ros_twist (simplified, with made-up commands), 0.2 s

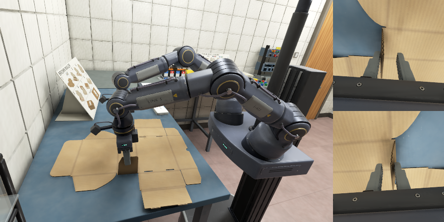R 627 -82 67, -10 5 -99, 1 -100 -5, 22. L 624 135 66, -11 -5 -99, 1 -100 5, 30. Base. Camera 637 675 516, -23 -88 -42, -97 20 10

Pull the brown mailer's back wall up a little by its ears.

right_twist: {linear: {x: 0.016, y: -0.055, z: -0.047}, angular: {x: -0.18, y: 0.41, z: 0.04}}
right_gripper: {position: 0.022}
left_twist: {linear: {x: 0.016, y: 0.052, z: -0.047}, angular: {x: 0.22, y: 0.41, z: -0.05}}
left_gripper: {position: 0.022}
cmd_vel: {linear: {x: 0.000, y: 0.000}, angular: {z: 0.00}}
